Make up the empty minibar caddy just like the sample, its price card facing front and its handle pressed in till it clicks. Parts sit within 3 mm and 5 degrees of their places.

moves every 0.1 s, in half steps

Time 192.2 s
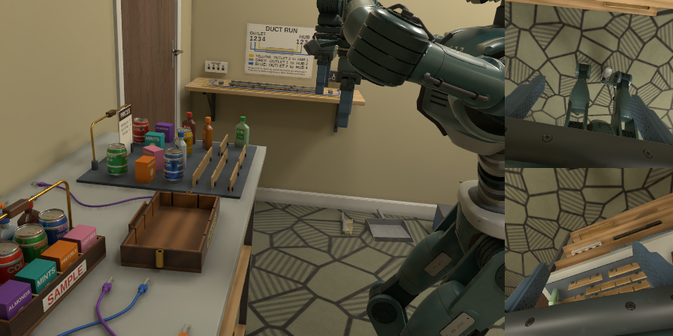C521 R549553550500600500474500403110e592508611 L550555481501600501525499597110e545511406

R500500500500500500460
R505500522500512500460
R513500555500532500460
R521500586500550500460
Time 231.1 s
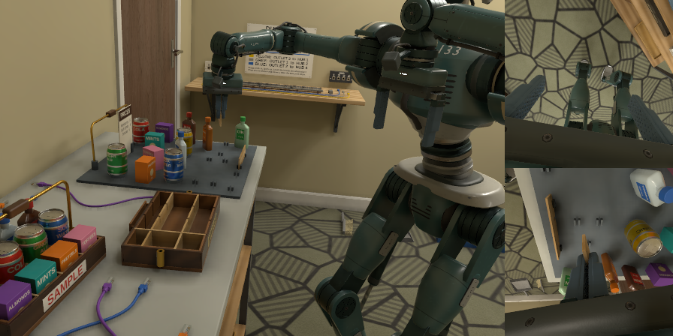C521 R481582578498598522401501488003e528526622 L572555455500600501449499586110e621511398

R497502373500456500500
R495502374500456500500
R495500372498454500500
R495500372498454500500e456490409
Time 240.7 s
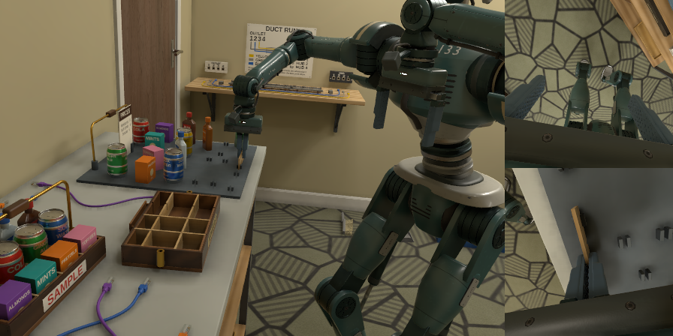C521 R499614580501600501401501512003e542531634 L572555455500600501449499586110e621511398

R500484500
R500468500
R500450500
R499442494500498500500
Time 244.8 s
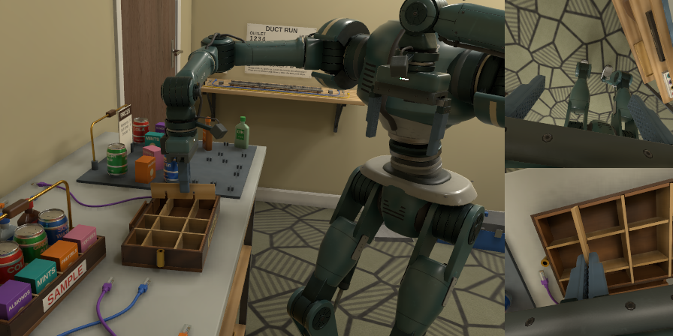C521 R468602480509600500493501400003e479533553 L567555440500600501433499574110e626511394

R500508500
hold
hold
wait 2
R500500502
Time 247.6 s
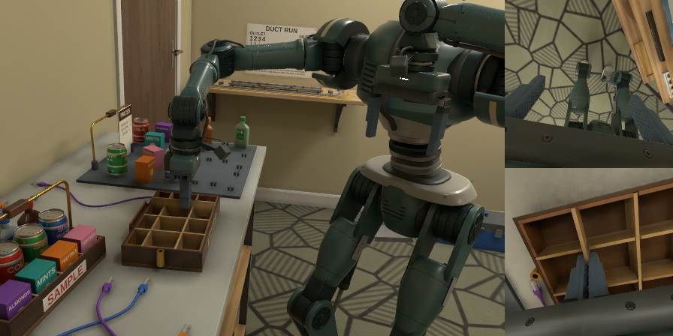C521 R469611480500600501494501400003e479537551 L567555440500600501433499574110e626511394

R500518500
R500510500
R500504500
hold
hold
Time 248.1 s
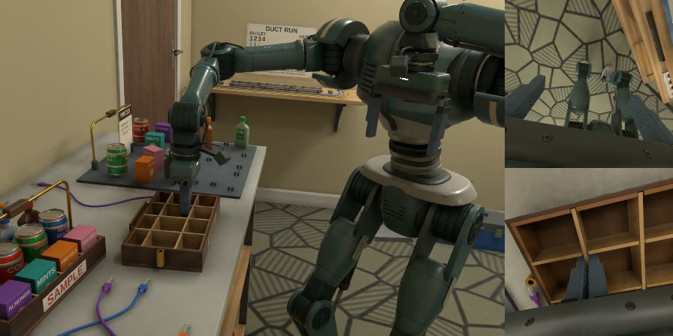C521 R469614480500600501494501400003e479538551 L567555440500600501433499574110e626511394

R500500500500500500510
hold
hold
hold
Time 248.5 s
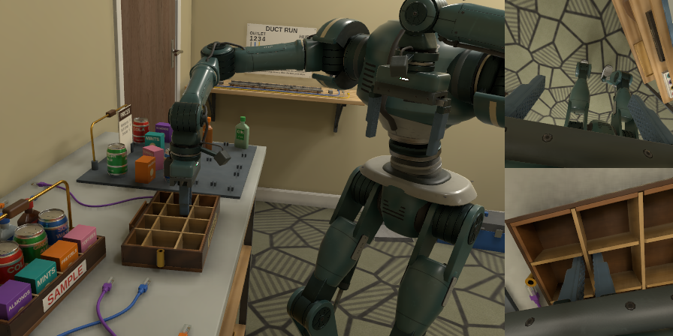C521 R469614480500600501494501400013e479538551 L567555440500600501433499574110e626511394

R500494500
R500464500
R498428502500502500539
R494400515500504500500
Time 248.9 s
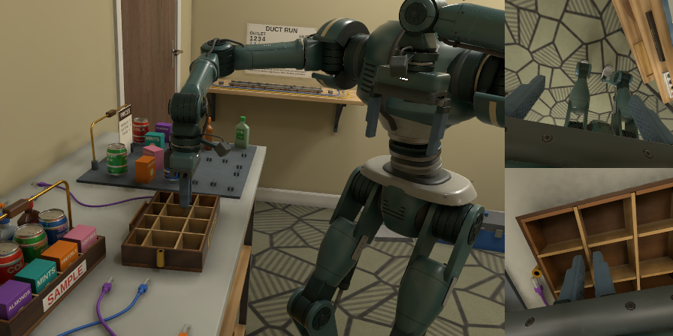C521 R468607480500600501493501400013e479535552 L567555440500600501433499574110e626511394

R488394532500508500500
R472422564500514500500
R458458594500522500500
R450488611500526500500e511490595
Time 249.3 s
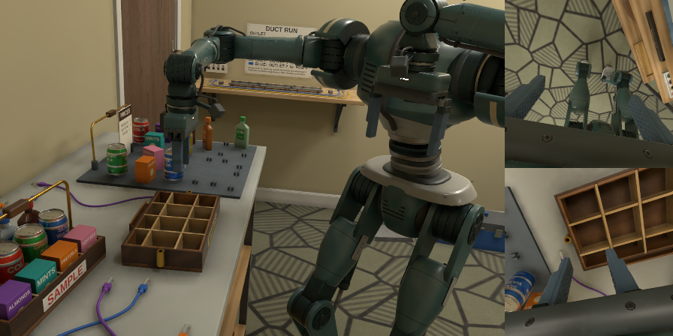C521 R464591490500600501486501401045e479529565 L567555440500600501433499574110e626511394

R450498613500526500500e518494592
R450502613500526500500e524498588
R449502616500528500500e527502583
R449502616500528500500e530502577
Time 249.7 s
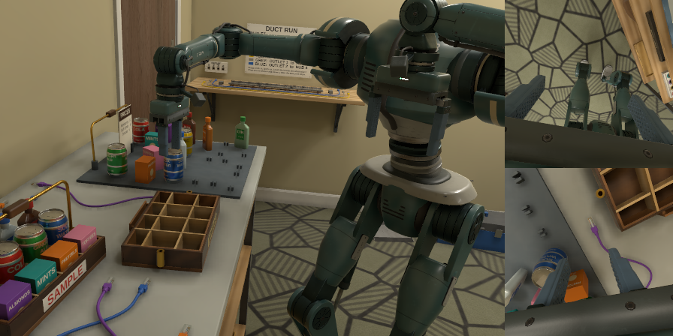C521 R453590517500600500465500406052e484528584 L567555440500600501433499574110e626511394

R449500616500526500500e531502567
R448500614500526500500e530502559
R448500614500526500500e531502550
R450502613500526500500e528502543
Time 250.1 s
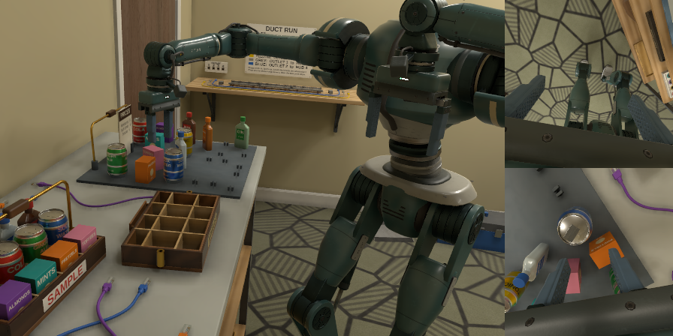C521 R442590541500600500447500415052e491528597 L567555440500600501433499574110e626511394

R452504609500526500500e525502535
R464520581500520500500e515504520
R478534549502512500500e505504507
R491528521
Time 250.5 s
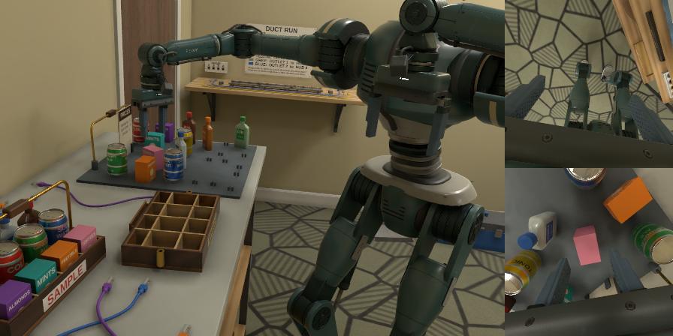C521 R435594558500600500436500423052e495529603 L567555441500600501433499574110e626511394

hold
R500500498500500502500
R500500498
hold
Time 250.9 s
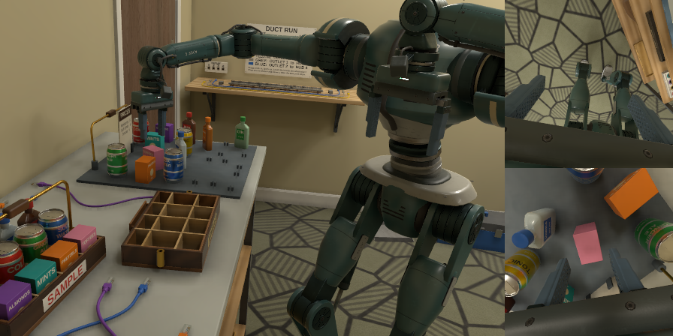C521 R434595559500600500435500424052e495529603 L567555440500600501433499574110e626511394

R500506500
R500532498
R501558496502500500500
R502566498
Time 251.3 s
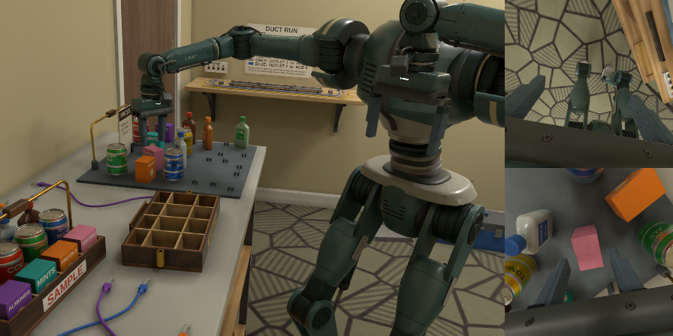C521 R435601559500600501435500424052e494530601 L567555440500600501433499574110e626511394

R500554500
R500530500
hold
R500502500
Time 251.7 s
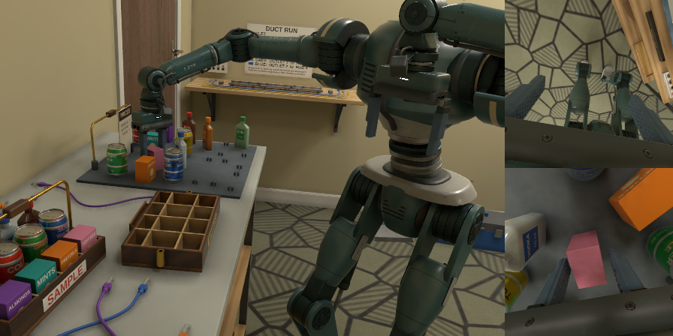C521 R435609559500600501435501424052e493531600 L567555440500600501433499574110e626511394

R500500500500502500497
hold
R500498500500500500497
hold
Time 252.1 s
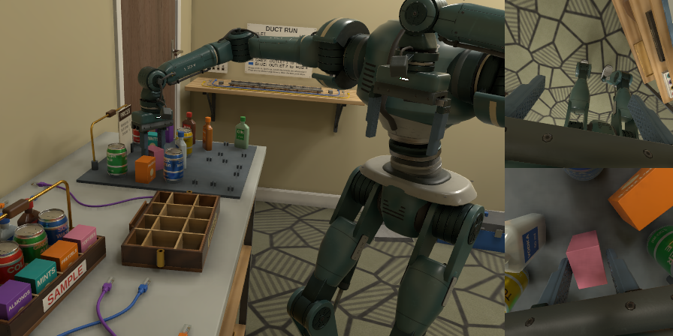C521 R435609559500600501435501424046e493531600 L567555440500600501433499574110e626511394

R500500500500500500497
hold
R500500500500500500497
R500500500
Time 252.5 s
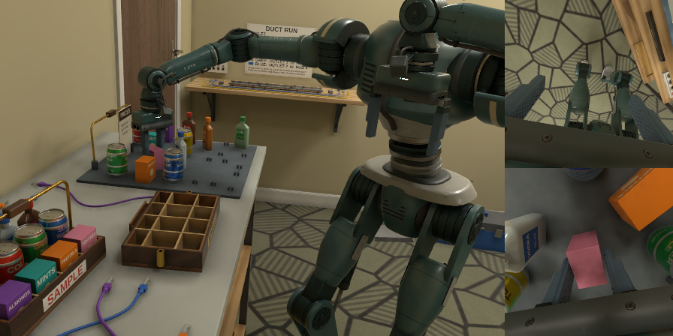C521 R435609559500600501435501424040e493531600 L567555440500600501433499574110e626511394

R500500500500500500497
hold
R500500500500500500497
hold
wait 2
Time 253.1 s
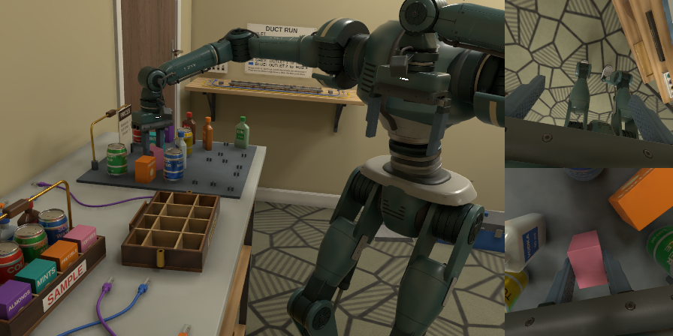C521 R435609559500600501435501424035e493531600 L567555440500600501433499574110e626511394

R500464500
R500424500
R503394496500502500500
R510386485500506500500
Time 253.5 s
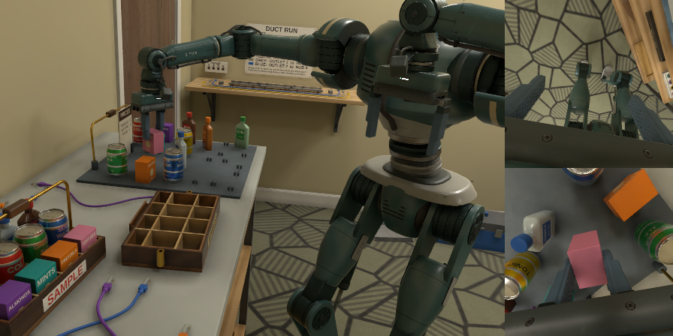C521 R435596558500600501434500425035e494529602 L567555440500600501433499574110e626511394

R528402456500516500500
R549432427500526500500
R562466405500534500500
R565488397500540498500e480490470 Le500500500
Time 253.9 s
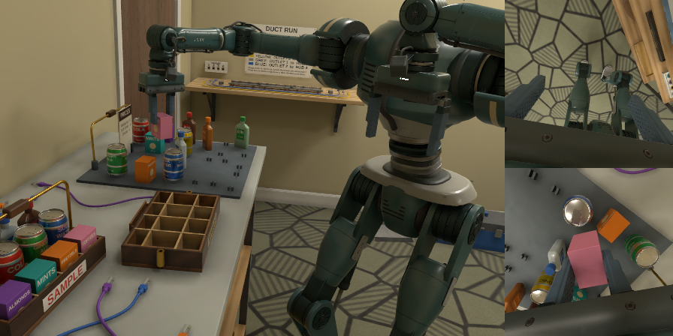C521 R445580542499600501420500439035e493528601 L567555440500600501433499574110e626511394

R567498396500542498500
R569498394498542498500
R569502394498540498500
R569502394498540500500
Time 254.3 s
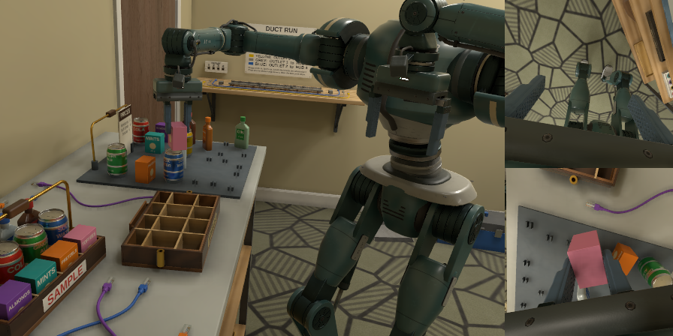C521 R459580520500600500406500465035e487526591 L567555440500600501433499574110e626511394

R569500392498542500500e468492426
R569500394498542498500e472486423
R567500394498540498500e474488413
R566504401500538500500e478498410
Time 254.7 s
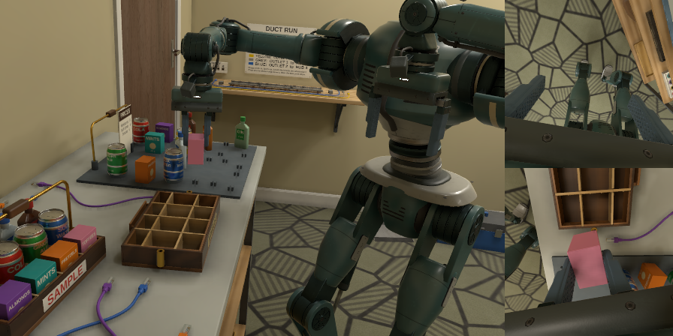C521 R473580498500600500400500493035e481524575 L567555440500600501433499574110e626511394

R552526419500532500500e484510425
R535554445498522498500e491520449
R517572474498512498500e496526472
R505570491
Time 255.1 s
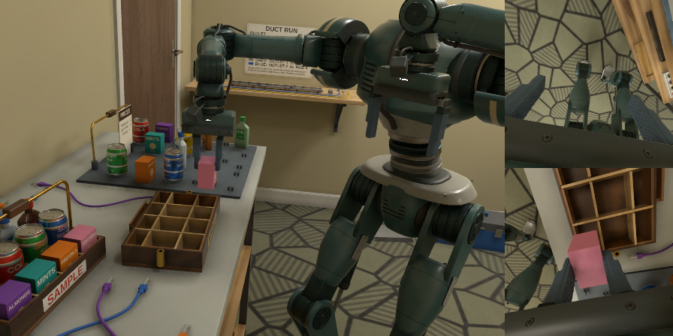C521 R479591488500600500400500507035e479528563 L567555440500600501433499574110e626511394

R500542498
hold
hold
hold
R498520498502500500500
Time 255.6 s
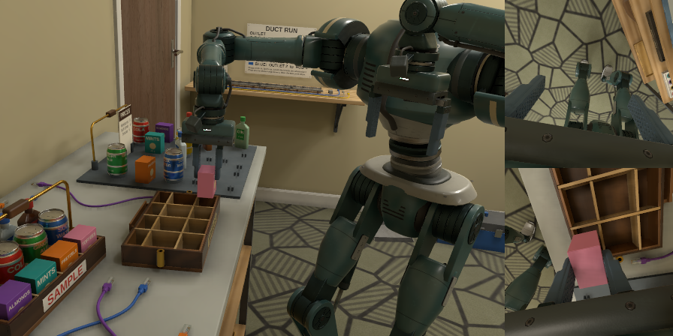C521 R480595488500600499400500507035e479530562 L567555440500600501433499574110e626511394

R497542496
R498556498
R498552500
R500542500
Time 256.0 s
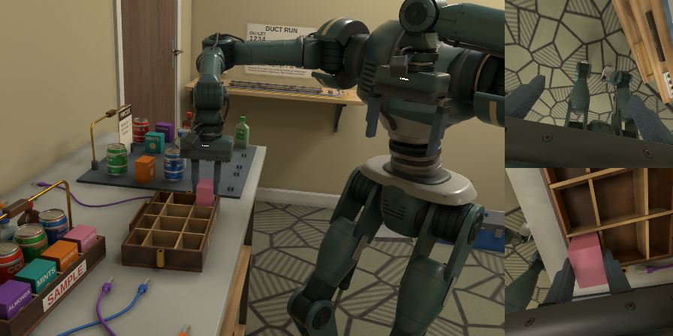C521 R479605487500600500400500507035e479534560 L567555440500600501433499574110e626511394

R500528500
R500514498
hold
hold
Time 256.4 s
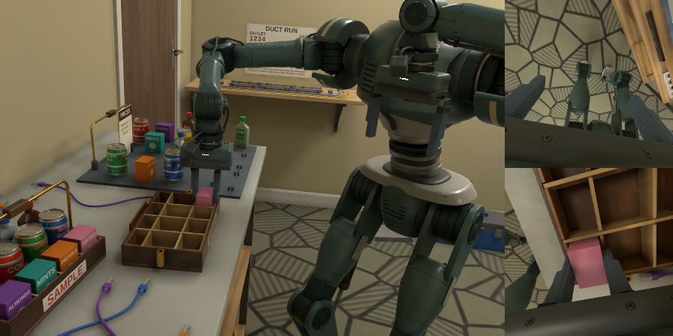C521 R479609487500600500400500507035e479535560 L567555440500600501433499574110e626511394

hold
R500500500500500500509
hold
hold
hold
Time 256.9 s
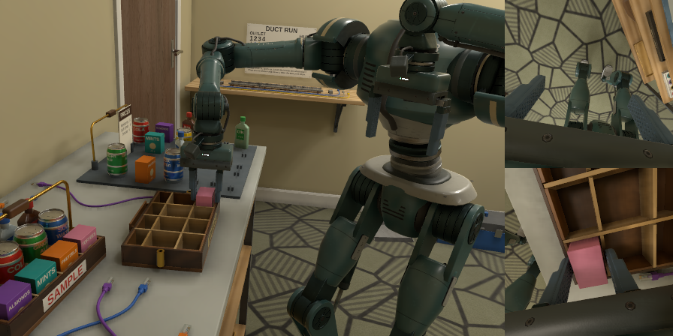C521 R479609487500600500400500507044e479535560 L567555440500600501433499574110e626511394

R500480502
R500446502
R497412508500504500508
R493394521500508500500
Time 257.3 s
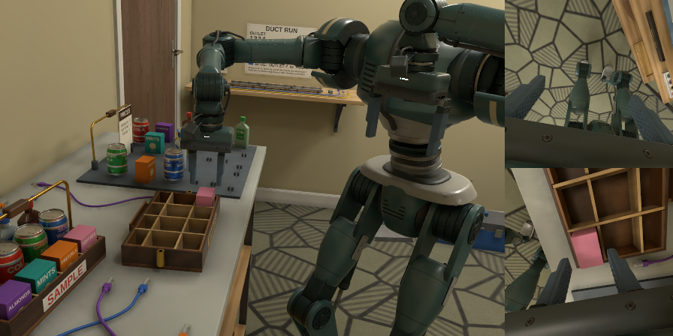C521 R479596488500600500400500509052e479532562 L567555440500600501433499574110e626511394

R482408549500518500500e505458552 Le502500500
R471442583500530500500
R462474610502540500500
R459492618502542500500
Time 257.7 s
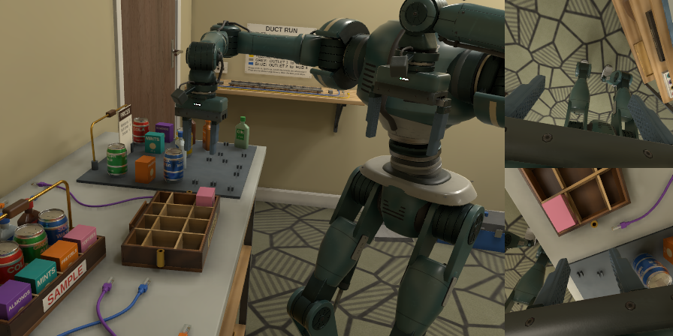C521 R473585506500600500405500531052e482526577 L567555440500600501433499574110e626511394

R459500618500542500500
R459502618500544500500
R457502619500544500500
R457500617500544500500
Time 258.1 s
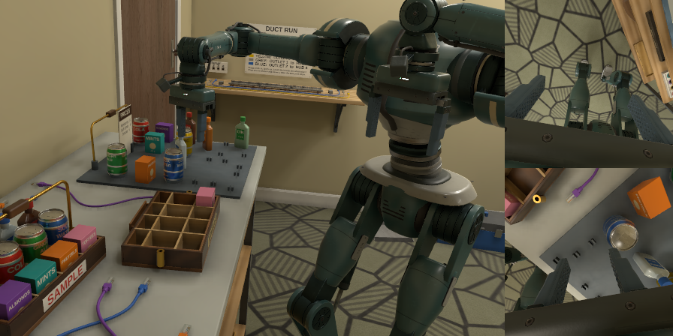C521 R464585531500600500419500559052e492528598 L567555440500600501433499574110e626511394

R457500619500544500500
R459500618502542500500
R459502616502542500500
R459502616500542500500
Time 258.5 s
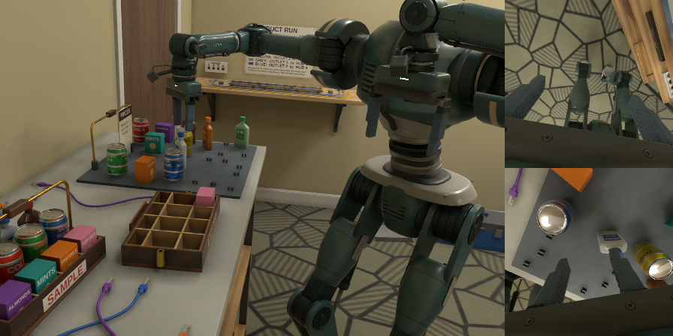C521 R456585556500600500441500581052e503528612 L567555440500600501433499574110e626511394

R457500619500544500500
R457500619500544500500e538508529 Le500500500
R459502616500544500500
R459502616500542500500
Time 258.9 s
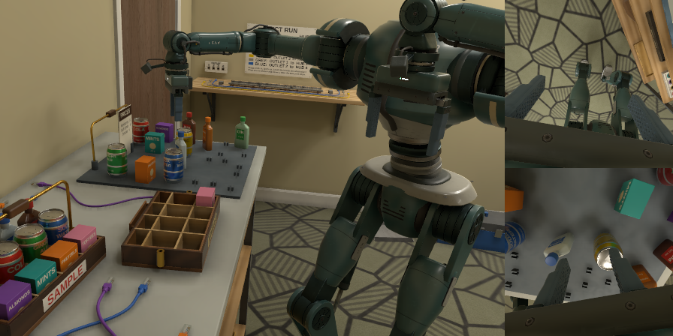C521 R448585578500600500466501594052e511529618 L567555440500600501433499574110e626511394

R459500618500542500500
R457500619500542500500
R457500619502544500500
R457500617502544502500
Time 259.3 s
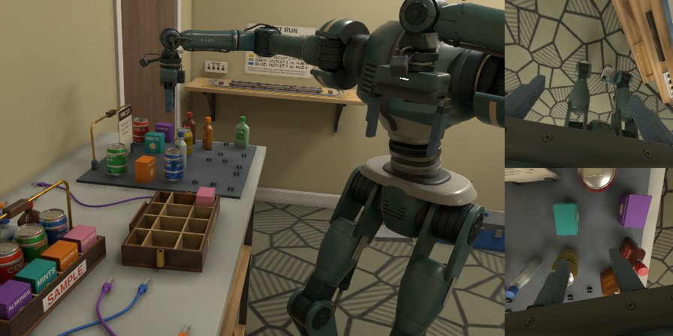C521 R439585606501600499501501600052e512529619 L567555440500600501433499574110e626511394

R458506612500542502500
R461516606500538500500
R470534579502528500500
R483554539502514500500
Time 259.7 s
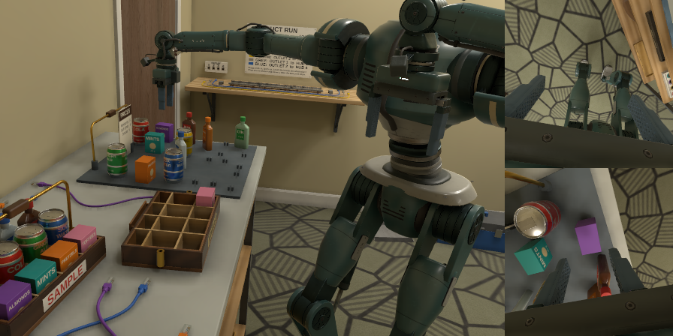C521 R432590625500600499525501597052e507529615 L567555440500600501433499574110e626511394

R493552509502504502500
R498528500
hold
hold
hold
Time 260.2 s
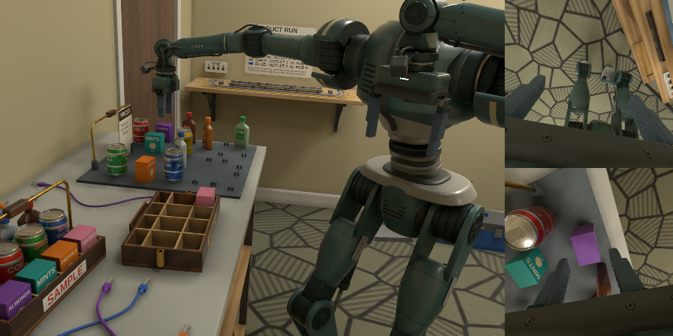C521 R432595626500600500525500597052e505529614 L567555440500600501433499574110e626511394

hold
R497530496500500498500
R497558492
R497568492
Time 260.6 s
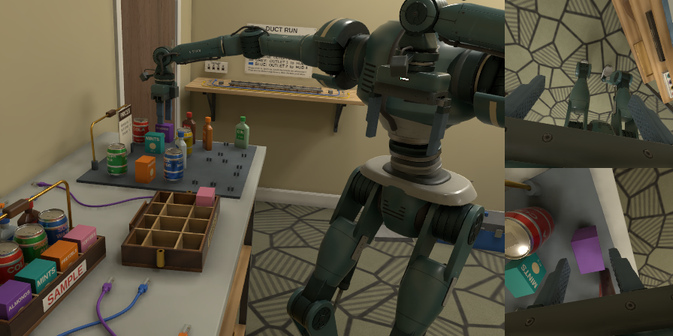C521 R431603625501600500525500597052e503530612 L567555440500600501433499574110e626511394

R500554498
R500530500
R500510502
R500500500
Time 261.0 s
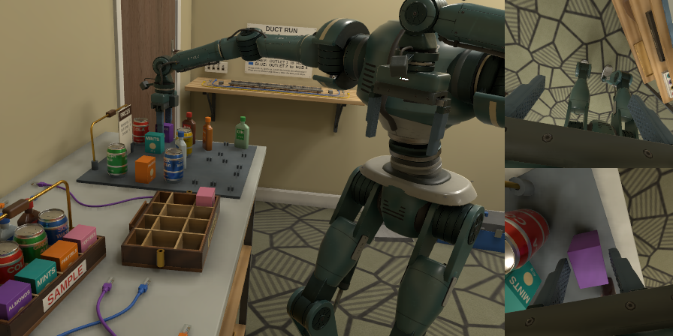C521 R431608625501600500525500597052e501531610 L567555440500600501433499574110e626511394

R500500500500500498497
hold
R500500500
R502498500500500500497
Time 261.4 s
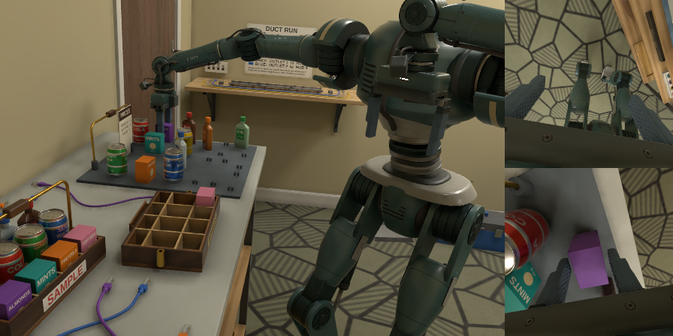C521 R431608625502600500525500597046e500531609 L567555440500600501433499574110e626511394

hold
R500500500500500500497
hold
R500500500500500500497
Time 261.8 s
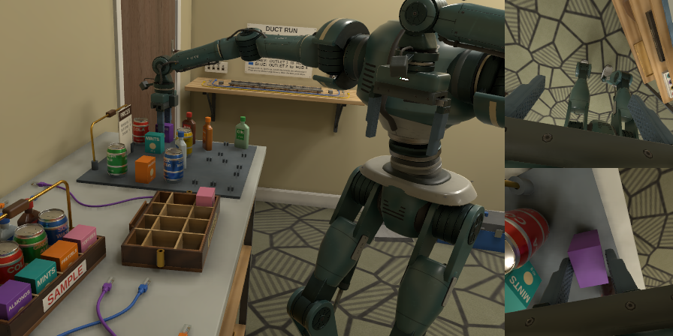C521 R431608624502600500525500597043e501531609 L567555440500600501433499574110e626511394

R500500500
R500500500500500502497
hold
R500500500500500500497
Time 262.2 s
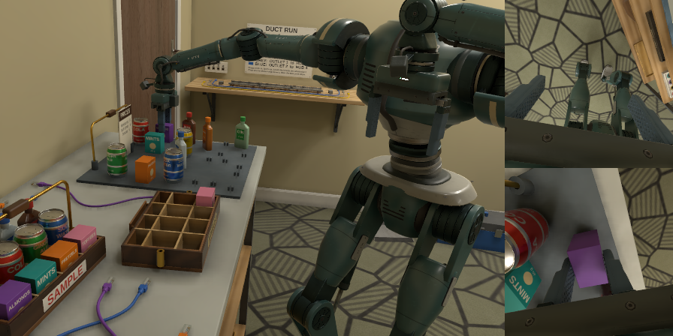C521 R432608625501600500525500597036e501531610 L567555440500600501433499574110e626511394

hold
R500500500500500500497
hold
hold
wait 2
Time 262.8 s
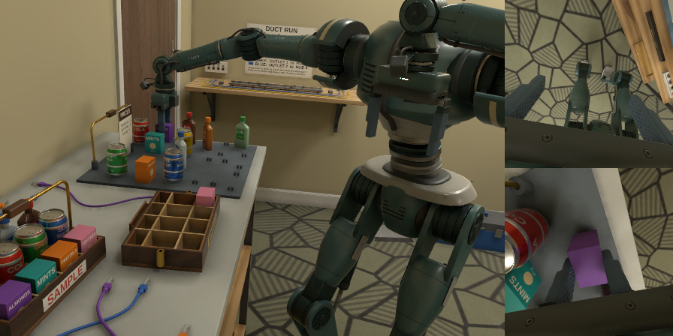C521 R431608625501600500525500597035e501531610 L567555440500600501433499574110e626511394

R500462500
R500420500
R502386498500498500500
R505378489500496500500
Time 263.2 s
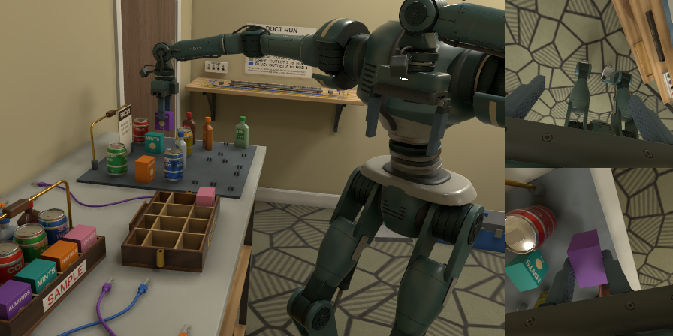C521 R432594624501600500525500597035e504529613 L567555440500600501433499574110e626511394

R511388460500488500500
R519410427500480498500
R525444398500472498500
R531476381500468500500
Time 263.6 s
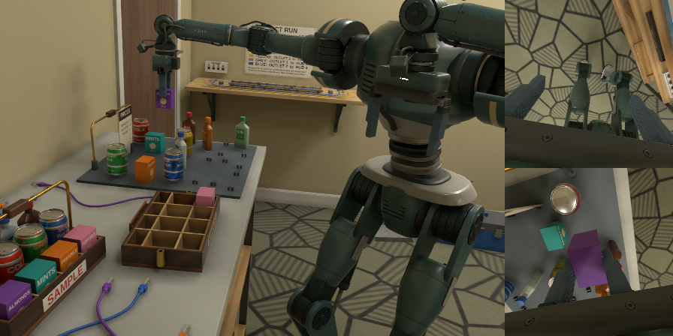C521 R435576611501600500512500599035e508528617 L567555440500600501433499574110e626511394

R534494373500464500500
R533500371500464498500
R533502369500464498500
R533502371500464500500
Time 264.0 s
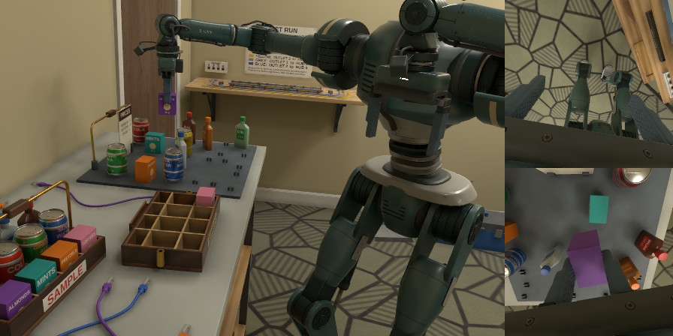C521 R441575585501600501487499599035e508527616 L567555440500600501433499574110e626511394

R533500371498464500500
R534500373498466498500
R533500371498466498500
R532500373500464500500
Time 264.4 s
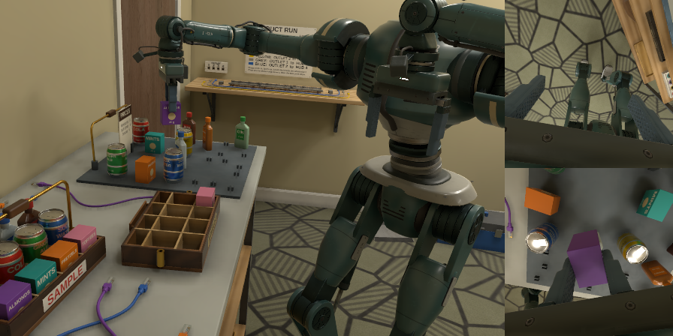C521 R448575558501600501462500593035e501528609 L567555440500600501433499574110e626511394

R532498375500464500500e450496442 Le502500500
R534500373500464500500
R532496373498466500500
R534500373500466498500
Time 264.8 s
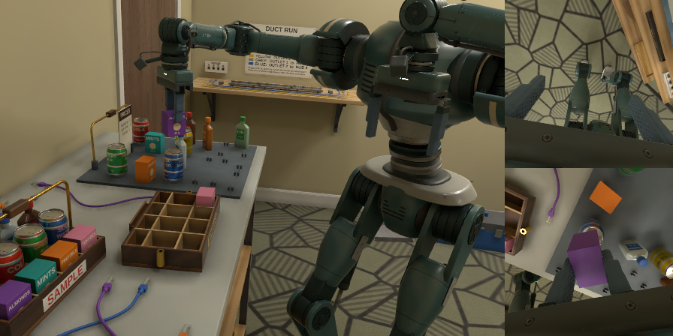C521 R454575531501600501440499580035e490527596 L567555440500600501433499574110e626511394

R532500375500466500500
R532500373498464500500
R532498373498464500500
R532498373500466500500
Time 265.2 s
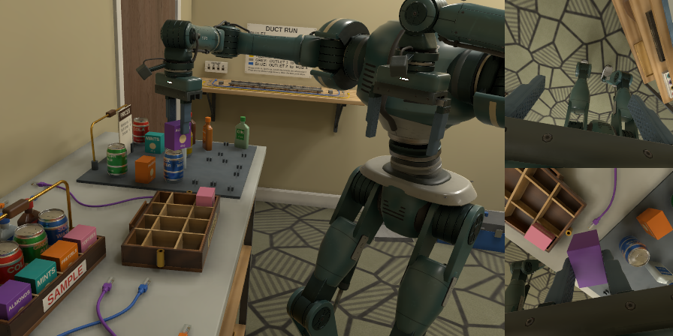C521 R461575504501600501422500562035e481527576 L567555440500600501433499574110e626511394

R532500375500466500500
R532500375498464500500e489494386
R532498375498464500500e499490383 Le500500500
R532498373498466502500e509490382
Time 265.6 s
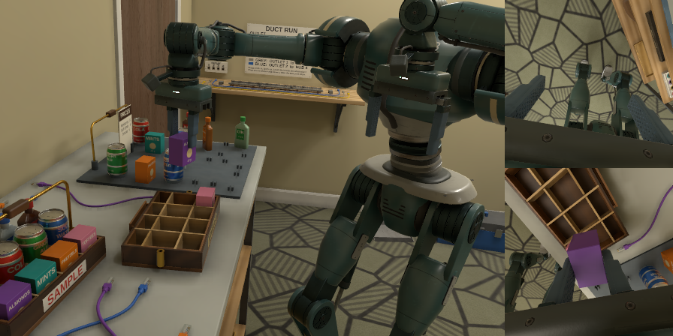C521 R467575478501600501408500540035e479526551 L567554440500600501433499574110e626510394

R532502373500466502500
R532500373498466500500
R531512381498466500500
R526522392498470500500
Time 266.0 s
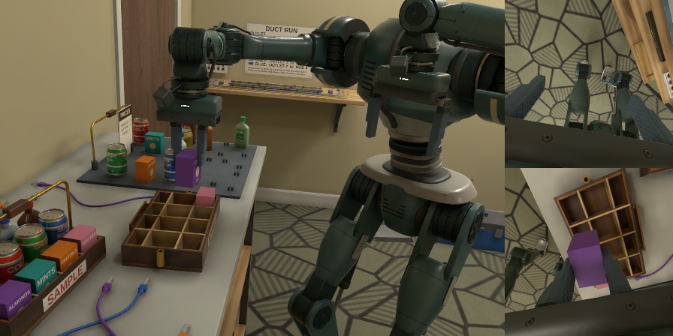C521 R474576452501600501401500517035e485525525 L567555440500600501433499574110e626510394

R516550425500480502500
R507574459500490502500
R500584488498496500500
R500576498
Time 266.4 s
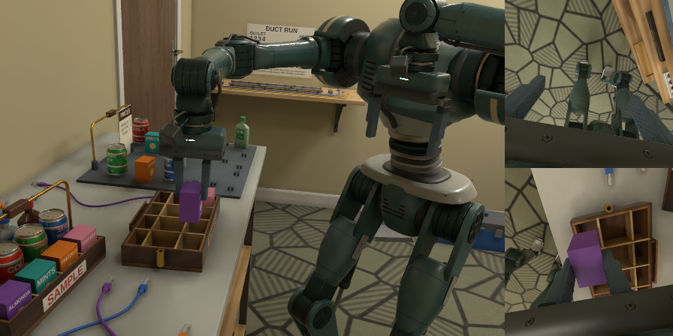C521 R476589441500600501400500506035e491531514 L567555440500600501433499574110e626510394

R498546500
R498516500
hold
hold
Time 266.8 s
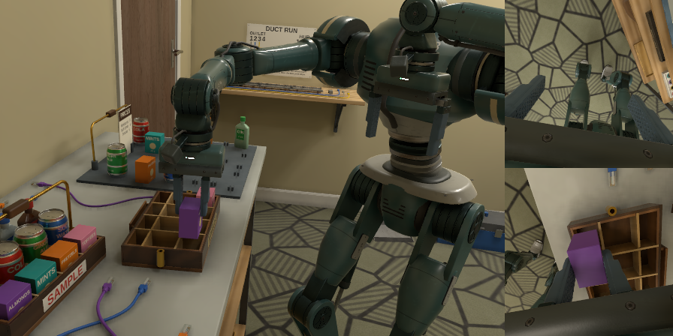C521 R476595441500600500400500506035e491534514 L567555440500600501433499574110e626510394

R500522500502500500500
R500546500
R500558500
R500554500
